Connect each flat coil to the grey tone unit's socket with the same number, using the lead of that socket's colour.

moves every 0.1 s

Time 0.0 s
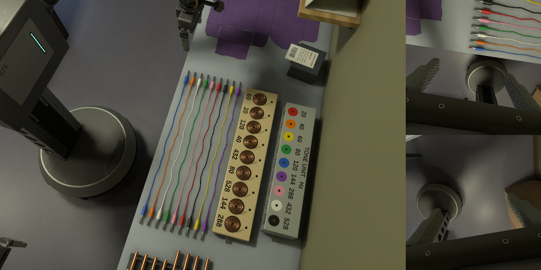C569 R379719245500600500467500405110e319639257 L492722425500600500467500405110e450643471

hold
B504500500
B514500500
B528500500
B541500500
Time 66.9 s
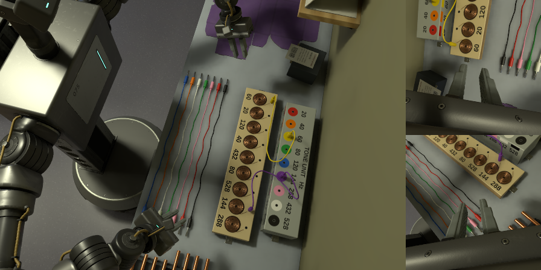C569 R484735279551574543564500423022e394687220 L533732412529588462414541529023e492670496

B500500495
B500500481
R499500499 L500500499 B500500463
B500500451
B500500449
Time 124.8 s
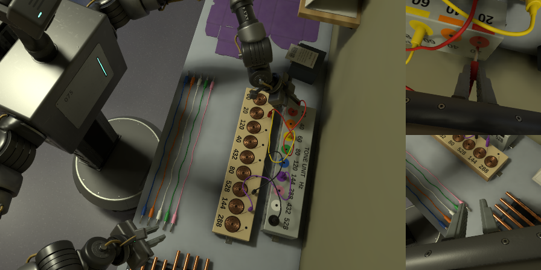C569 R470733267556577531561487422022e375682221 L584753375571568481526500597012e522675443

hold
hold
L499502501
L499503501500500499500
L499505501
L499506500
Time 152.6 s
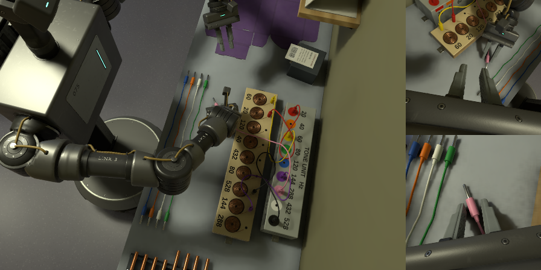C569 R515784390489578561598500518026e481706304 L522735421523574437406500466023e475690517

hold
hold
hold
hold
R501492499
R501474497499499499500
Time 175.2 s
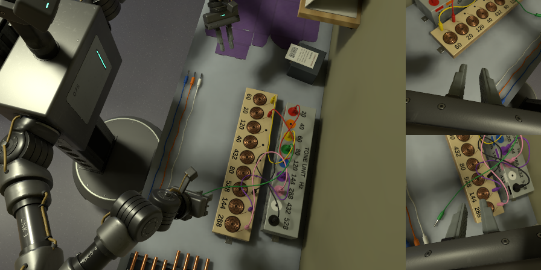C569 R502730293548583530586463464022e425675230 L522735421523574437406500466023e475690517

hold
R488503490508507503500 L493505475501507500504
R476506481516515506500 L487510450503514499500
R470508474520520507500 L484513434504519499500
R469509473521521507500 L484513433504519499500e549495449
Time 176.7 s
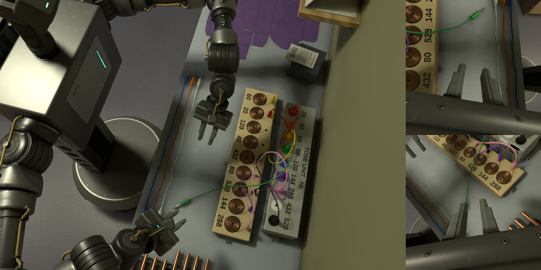C569 R484734279551575543564500424022e395688220 L502752342476583450411503546027e515688439

L486514439503518499500
L485514439503518499500
L483517440503517499500
L481520442502516498500
L478527447502513499500
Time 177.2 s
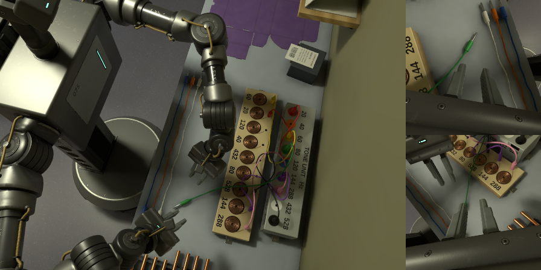C569 R484734278551575543565500424022e395688220 L494760312464586464430500571027e505688398

L477531456501509499500
L483523473
L494510490500501499500
hold
L501500502
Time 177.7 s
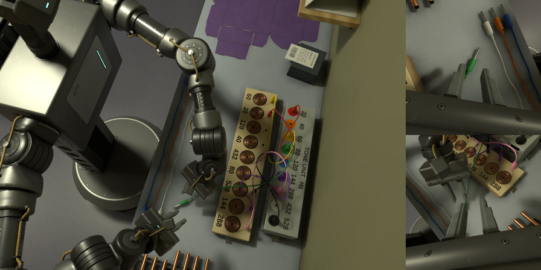C569 R484734279551575543565500424022e395688220 L487769299462587468436500577027e496693382

hold
hold
hold
R499500500
hold
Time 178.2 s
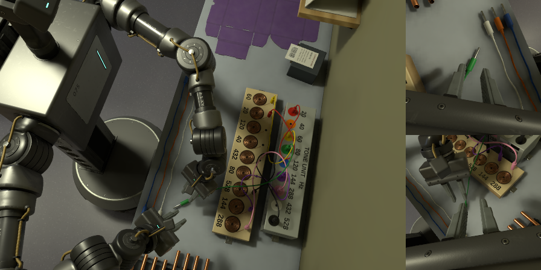C569 R484734278551575543565500424022e394688220 L487769299462587468436500577027e496693382

hold
hold
L497511497496502505500
L494521493492504510500
R501500500 L493526493491505512500
L495524494492504510500
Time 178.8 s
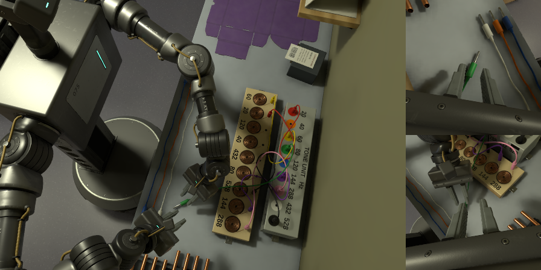C569 R484734278551575543565500424022e394688220 L485775297451579463439500579027e495701382

L496519496495503506500
L498515498
L499512499499500501500
L500512500
hold
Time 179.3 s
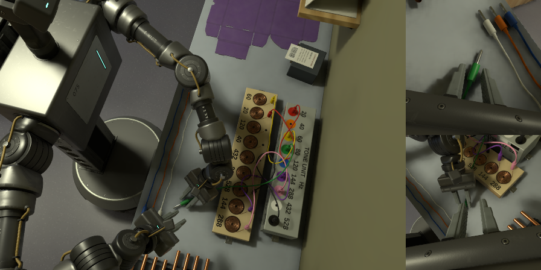C569 R484734278551575543565500424022e394688220 L484783296446574461441500581027e493709380

L500503500
L500502500
hold
hold
L500502500500500499474
hold
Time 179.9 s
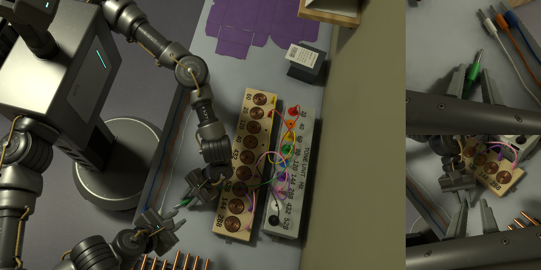C569 R484734278551575543565500424022e394688220 L484784296446574461441500581024e493709380

hold
hold
hold
hold
L501492499
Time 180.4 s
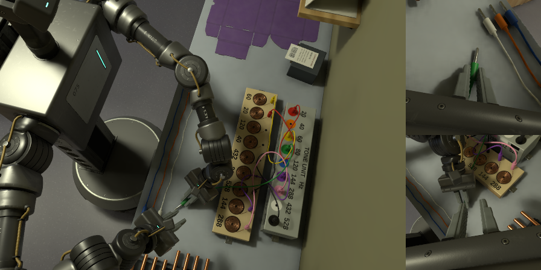C569 R484734278551575543565500424022e394688220 L484784297446574461441500581012e493709380

L502474500500500498500
L508458502499502493500
L516454506498504485500
L523459509497507478500e512450515
L528468511497508474500
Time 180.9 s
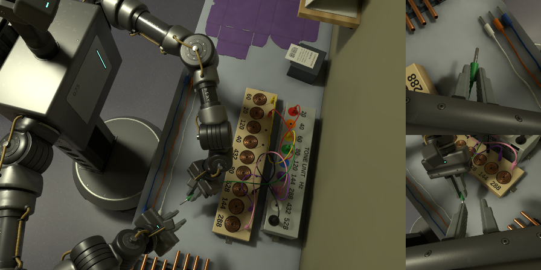C569 R484734278551575543565500424022e394688220 L491765299462584461449516584012e498693385

L530474510497508472500
L531477510497508472500
L532477510498509472500
L532476511499510472500
L532476511500510472500
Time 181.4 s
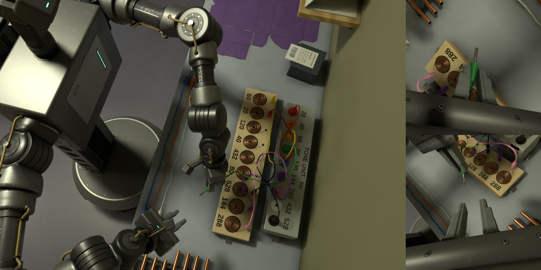C569 R484734278551575543565500424022e394688220 L507753304499592461476538589012e499674391

L533476511500511472500
L534477512501511473500
L535477512502511473500
L536477513504512473500e489473504
L535478512505512474500e489476502
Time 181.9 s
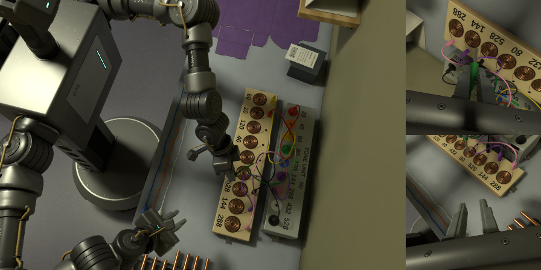C569 R484734278551575543565500424022e394688220 L525741310533585460514537592012e495659394

L535479513507512474500e492482503
L536481514508512475500e499492505
L537486514510513475500e505502507
L538492514512513476500e509510507
L532510512511510479500e511518503
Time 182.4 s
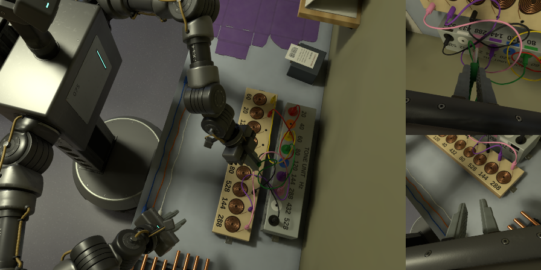C569 R484734278551575543565500424022e394688220 L541734315557573462543513589012e495656397

L523532509507507485500e515531500
L512550505504504491500e517542498
L505558502e515546497
L501551501e513544499
L499536500e509534501
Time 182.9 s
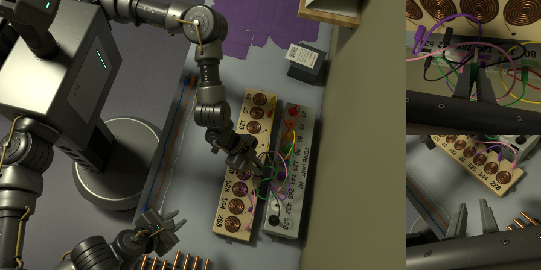C569 R484734278551575543565500424022e394688220 L548758318564567463550500587012e502676396

L500519501
L499508500
hold
hold
hold
L500505501
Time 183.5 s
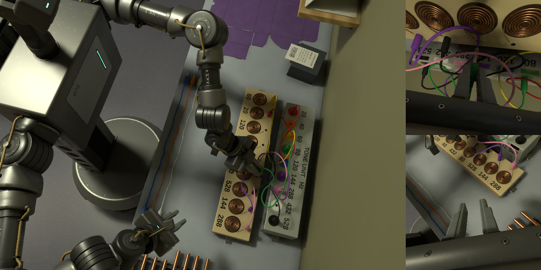C569 R484734278551575543565500424022e394688220 L548762318564567463550500587012e503681396

L500510501500501500500
L500515500
L500516500
L499518501
L500519501e502516500
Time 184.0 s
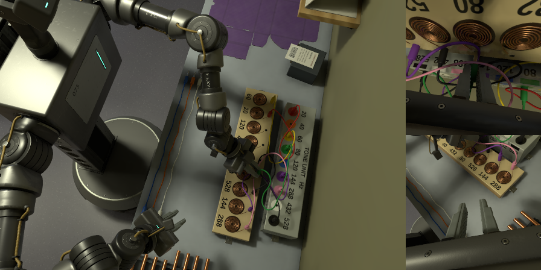C569 R484734278551575543565500424022e394688220 L547767318564567462550500586011e504686396

L501510500e502510501
Le501506501
hold
hold
hold
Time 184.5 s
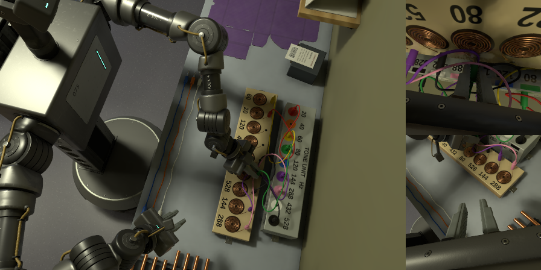C569 R484734278551575543565500424022e394689220 L547770318565566462550500586012e504688396

L501512500501500501500
L501519500
L500519501501500502500
hold
hold
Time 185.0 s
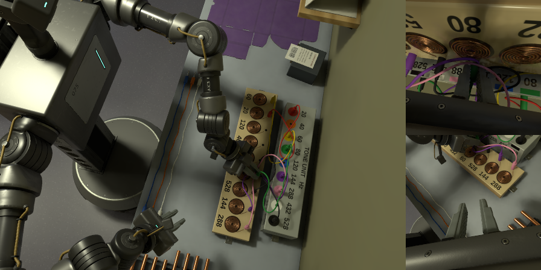C569 R483734279551575543565500424022e394688220 L548772318566565462550500587012e505690396

hold
hold
L500505501502500503500
L500499501
L500498501
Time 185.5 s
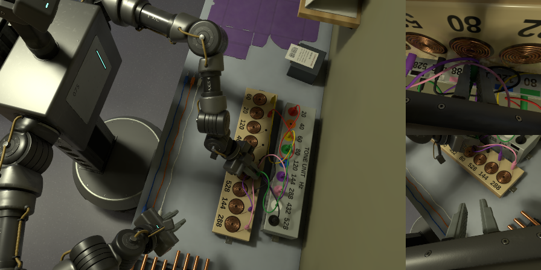C569 R484734278551575543565500424022e394689220 L547772318565566462550500586012e505690396

L500498501501500501500
hold
hold
hold
L500499501500500500510
hold
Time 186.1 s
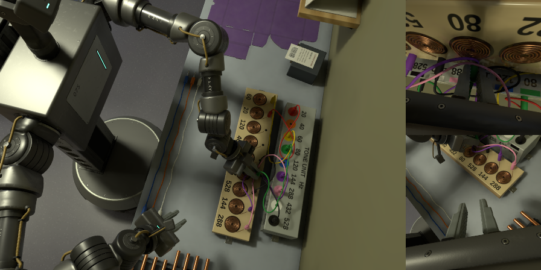C569 R484734278551575543565500424022e394688220 L547772318564567462550500586013e505689396

L500500501
L498499501
L491489505
L484473509
L480457511
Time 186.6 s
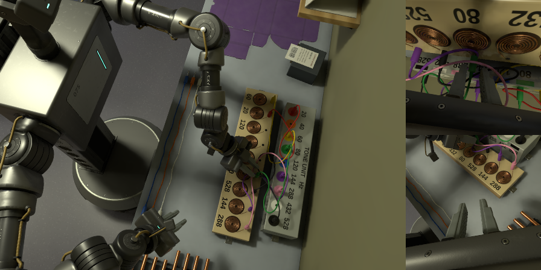C569 R484734278551575543565500424022e394688220 L544765320564567462550500586022e505685398

L481447513500499501500e497457512
L484445521496493505500e498456520
L486450531492487510500e501461530
L489463538488483514500e504471537
L492475540487481516500e506481539
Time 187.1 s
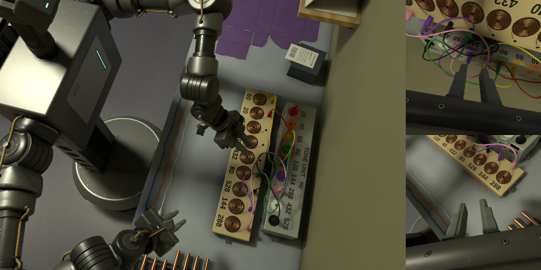C569 R484734278551575543565500424022e394688220 L536742334561571465533517593022e505666410

L493483541486479518500
L493486540486479518500
L493489539486479517500
L493490539487479517500
L493491539487480517500
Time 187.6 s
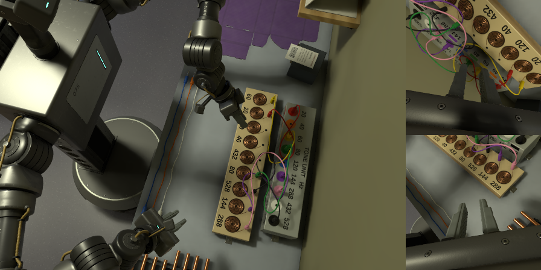C569 R484734278551575543565500424022e394688220 L533735353551580467491543590022e509663431

L493492539486480518500
L493494538486479517500
L493495538486479517500e497503548
L493496537486480517500e495506549
L494497537486480517500e493508550
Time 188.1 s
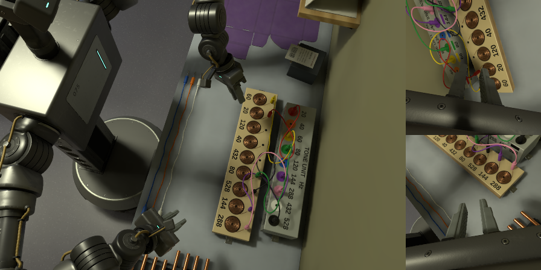C569 R484734278551575543565500424022e394688220 L530733370540584463452554569022e508664455

L494498537486480517500
L494498536487480517500
L493499536486480517500
L494499534487482516500
L496500523492488510500
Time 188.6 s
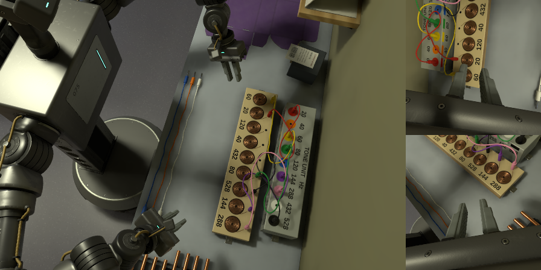C569 R484734278551575543565500424022e394688220 L527732390529584455417546531022e502671480

L499500509497495504500
L500500500
hold
hold
L485507478500500503500
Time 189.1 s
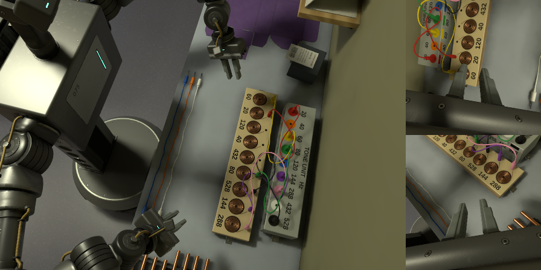C569 R484734278551575543565500424022e394688220 L527732390529584454415545529022e501672483

L471514456499500507500e518495457
L463518442499500509500
L463517441500499508500
L462517442500500508500
L462517445499500509500
